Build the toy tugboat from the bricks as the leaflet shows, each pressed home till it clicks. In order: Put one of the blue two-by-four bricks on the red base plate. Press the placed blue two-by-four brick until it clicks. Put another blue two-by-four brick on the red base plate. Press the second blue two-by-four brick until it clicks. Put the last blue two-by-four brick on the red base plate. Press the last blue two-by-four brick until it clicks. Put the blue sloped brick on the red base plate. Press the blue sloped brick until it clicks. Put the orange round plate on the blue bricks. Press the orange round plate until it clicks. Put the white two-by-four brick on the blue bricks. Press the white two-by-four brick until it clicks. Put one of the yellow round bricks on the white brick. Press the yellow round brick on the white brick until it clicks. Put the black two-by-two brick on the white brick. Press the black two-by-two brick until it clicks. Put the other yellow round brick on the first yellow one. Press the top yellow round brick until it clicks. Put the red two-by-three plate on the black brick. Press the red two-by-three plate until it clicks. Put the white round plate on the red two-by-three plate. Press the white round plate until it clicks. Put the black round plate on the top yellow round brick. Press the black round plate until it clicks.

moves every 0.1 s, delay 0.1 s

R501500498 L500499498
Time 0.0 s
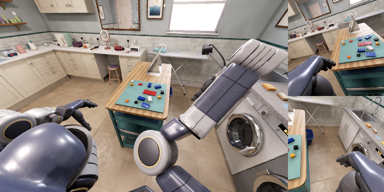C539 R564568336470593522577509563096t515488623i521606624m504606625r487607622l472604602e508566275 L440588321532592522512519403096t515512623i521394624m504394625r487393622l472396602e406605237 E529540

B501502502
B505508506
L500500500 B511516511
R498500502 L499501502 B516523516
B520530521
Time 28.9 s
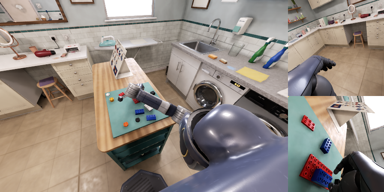C545 R494629382541588522470490595009t515530625i515565625m506543574r490540566l479539559e552611323 L391586220495592539592519466096t515512623i521394624m504394625r487393622l472396602e450603151 E467545

R500504500498499499500t500502500i500498500m500501500r501500500
R500503501t500506498i501495498r500500499
R501504501499500500500t501516494i502485494m500500498r500500498l500500498
R501504500498500500500t499500500i500501500m500500501r499500500l500500501
R501504500498500500500t501508497i501494498m500500499r500500499l500500499
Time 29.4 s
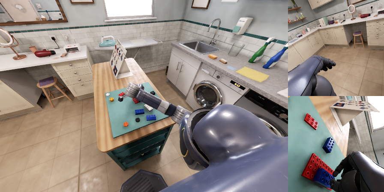C545 R494631383542589520469494595000t516540622i517555623m506544573r490540565l479539559e552611323 L391586220495592539592519466096t515512623i521394624m504394625r487393622l472396602e450603151 E467545

R501505500499500500500t500499501i500501501m500500497r500500497l501501497
R500508499t500496502i499505502m500500501r500500501l501500501
R500509499t500499501i500502501m500500498r500501498l501500499e502501499
R500511499t501502500i500499500m500500498l500500499
R501514499t503511496i502490497r500500497
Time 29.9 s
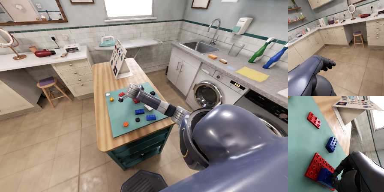C545 R494634383542589519469495595000t514541622i517555623m507544572r490540564l479540558e552611323 L391586220495592539592519466096t515512623i521394624m504394625r487393622l472396602e450603151 E467545

R500518499t504517493i503484493m500500497r500500497l500500498
R501518499t504514494i503486494m500500497l500501498
R500517497t504511496i502489496m500500497r500500497l501501498
R501511497i502490497m500500497r500501497l501501498
R502499497t503510496m500500497l500501498
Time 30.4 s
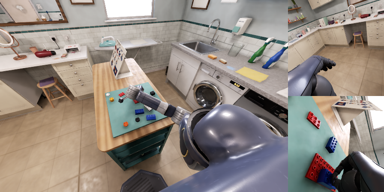C544 R494635384542589520469493595000t513544622i517553622m507544567r490541560l479541554e551612324 L391586220495592539592519466096t515512623i521394624m504394625r487393622l472396602e449604152 E467545

R503490498t503508497i501491497m500500497r500501498l500500498
R502484499t501491503i498504502m500499509r500499508l501498507
R501485499l501498507
hold
hold
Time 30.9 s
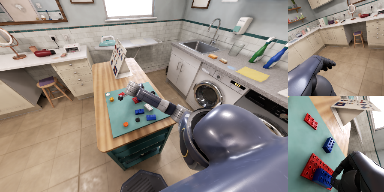C545 R494630383542589518469496595000t514539624i516556625m507543572r490540564l479539558e551610324 L391586220495592539592519465096t515512623i521394624m504394625r487393622l472396602e450603150 E467545

Ri500501500
R501501499500498500500t500506500i500494500
R502504498500493500500t500506500
R502506497501489500500i501493499
R502507497501488501500t501503499i501494498
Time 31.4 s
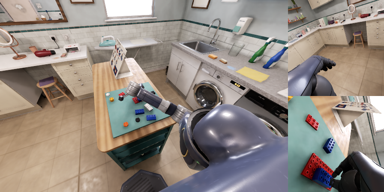C545 R495631382541589521462496593000t515540625i516554626m507543574r490540566l479539559e555611322 L391586220495592539592519465096t515512623i521394624m504394625r487393622l472396602e450603150 E467545

R503507498500490501500t501508497i502490497m500500498r500500498l500500499
R502508499500494500500t501505498i501494498m500500497r500500497l500500497
R500509499m500500497
R499509499t501506498i501494498m500500497r500500497l500500497
R500512499m500500497
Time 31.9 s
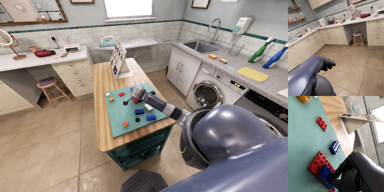C545 R495634382538589527451494587000t513540624i517550625m507543571r490540563l479539557e558614319 L391586220495592539592519466096t515512623i521394624m504394625r487393622l472396602e450603151 E467545

R500515499t503509498i501494498r500501498l500501499
R500517499
R500518500
hold
hold
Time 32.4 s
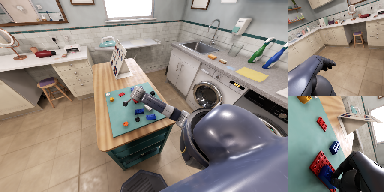C544 R494635383538588528452493587000t512541624i517550625m507543569r490541561l479540555e557615319 L391586220495592539592519466096t515512623i521394624m504394625r487393622l472396602e449604152 E467545

R500506500498500500500t503506498i501494498
R501495499500500500500t502492501i499509502m500500501r500500501l500499501e503497503 L500499504
R501488495500497501500t502472502i498526503m500500504r500499503l500500502
R501484489500494501500t502466501i497540501m499500505r500499505l500500502
R501489483499487501500t501468499i499532500r500499503l500500502
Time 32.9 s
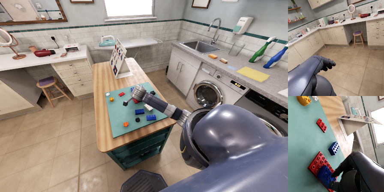C545 R495631380536589529449493586013t514525626i516563628m507543571r491540563l479540557e559613318 L391586219495592538592519465096t515512623i521394624m504394625r487393622l472396602e450603149 E467545

R500496478498480501500i500524497r500500502
R500500479498477501500i500515497l500500501e524502482
R501501481497476501500i500512497l500500501
R501500481497475500500i500508497
R500500480497475500500i500506498l501499501
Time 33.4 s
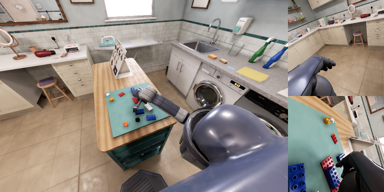C545 R494630370522590537420495559052t515500625i515591628m506543574r491540566l478540559e569615311 L391586220495592539592519466096t515512623i521394624m504394625r487393622l472396602e449603150 E467545

R500500480497475500500i500505498
R501501481497475500500i500504498
R501501482497476499500i500504498
R500502481497476499500i500504498
R500503482497476499500i500504498
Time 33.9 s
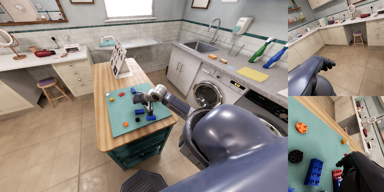C545 R493631360504592539401498516052t515500624i515592627m506543574r491540566l479539559e580611305 L391586220495592539592519465096t515512623i521394624m504394625r487393622l472396602e449603150 E467545

R500504483497478499500i500504498e511488503
R500506484498483499500i500504498
R500507486498488499500i500505498
R500505492499494500500i500505498
R500502497i500505498
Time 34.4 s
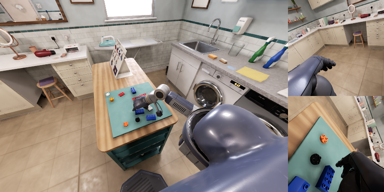C545 R492633351494593535401500483053t515500624i515592627m506543574r491540566l479539559e585606305 L391586220495592539592519466096t515512623i521394624m504394625r487393622l472396602e449603150 E467545

Ri500504498
Ri500504498
Rt500501500i500507498
R500504501500500499500t500505500i500505498
R499510502i500505498
R499512501t500505500
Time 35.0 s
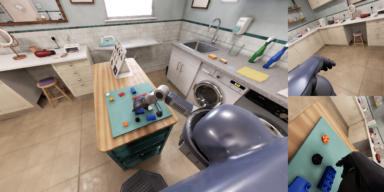C545 R492635351494593535402500483051t515503624i515593627m506543574r491540566l479539559e585606305 L391586220495592539592519466096t515512623i521394624m504394625r487393622l472396602e449603150 E467545

R500510500t500504500
R501506500t500504500
Rt500504500i500509498
Rt500504500
Rt500504500
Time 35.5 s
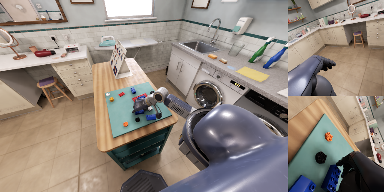C545 R492639352494593535402500483046t515509624i516597626m506543574r491540566l479539559e584608303 L391586220495592539592519466096t515512623i521394624m504394625r487393622l472396602e449603150 E467545

Rt500504500
R500499499
R500490499t500503500
R500477499
R500480499t500502500
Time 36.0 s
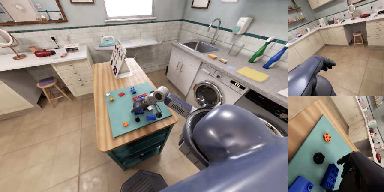C545 R492636352494593535402500483044t515513624i515601625m506543574r491540566l479539559e584608304 L391586220495592539592519466096t515512623i521394624m504394625r487393622l472396602e449603150 E467545

R500491499t500502500
hold
R501500500t500498500i499500500
Rt500504500i500493502l500500499
R499502499t500502500
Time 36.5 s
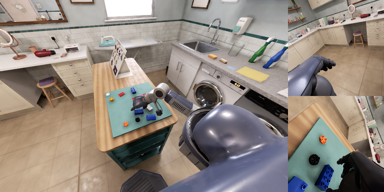C545 R492632352494593535402500483043t515515625i515601625m506543574r491540566l479539559e585606307 L391586220495592539592519466096t515512623i521394624m504394625r487393622l472396602e449603150 E467545

R497505499t500495500i500494501l499500500
R497505499t500486500i500497499l500500501
Rt500485500
hold
hold
